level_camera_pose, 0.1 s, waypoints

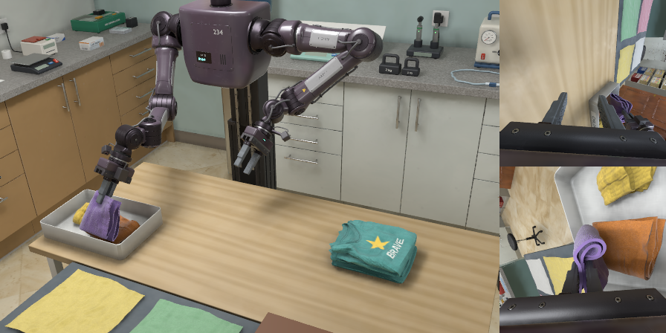R -491 847 1400, -42 77 -47, 52 63 58, 10. L -65 826 1534, -51 67 -54, -46 -74 -48, 50. Base. Camera 985, -2 47 88, 100 5 0
R377712600458577453552563558010 L484707633449567446454426452050 B500500500

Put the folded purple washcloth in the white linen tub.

R380714604457575450549566557007 L484707633448567446454425452050
